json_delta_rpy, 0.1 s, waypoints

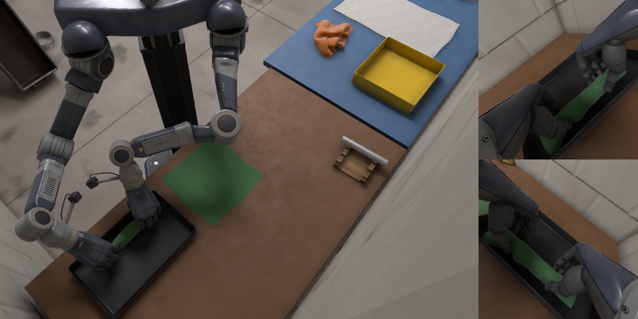R 589 -258 889, -10 15 -98, 63 77 5, 22, tips 20 20 127, 21 58 127, 3 56 129, -12 49 122, -28 49 109. L 520 -165 888, 11 -15 -98, -93 -36 -5, 21, tips 23 -21 126, 21 -58 127, 3 -54 129, -13 -50 122, -28 -49 110. Base. Camera 958 34 1910, -49 12 -86, 23 97 0

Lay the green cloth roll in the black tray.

{"right": {"position": {"x": -1.9, "y": 0.1, "z": -6.3}, "rotation": {"roll": -0.1, "pitch": 0.4, "yaw": 0.0}, "grip": 0.08, "thumb": {"thumb_x": -3.0, "thumb_y": 37.0, "thumb_z": -11.0}, "index": {"index_x": -0.8, "index_y": -15.4, "index_z": -5.7}, "middle": {"middle_x": 1.0, "middle_y": -15.0, "middle_z": -7.0}, "ring": {"ring_x": 0.5, "ring_y": -3.2, "ring_z": -1.1}}, "left": {"position": {"x": 0.4, "y": 0.7, "z": -5.8}, "rotation": {"roll": 0.4, "pitch": 0.3, "yaw": 0.1}, "grip": 0.06, "thumb": {"thumb_x": -3.4, "thumb_y": -45.4, "thumb_z": -17.4}, "index": {"index_x": -1.3, "index_y": 24.8, "index_z": -10.5}, "middle": {"middle_x": 2.6, "middle_y": 17.0, "middle_z": -9.2}, "ring": {"ring_x": 0.7, "ring_y": 3.9, "ring_z": -2.2}, "little": {"little_x": 0.2, "little_y": -0.9, "little_z": 0.0}}, "base": {"forward": 0.4, "left": 0.4, "turn_left": 0.0}}
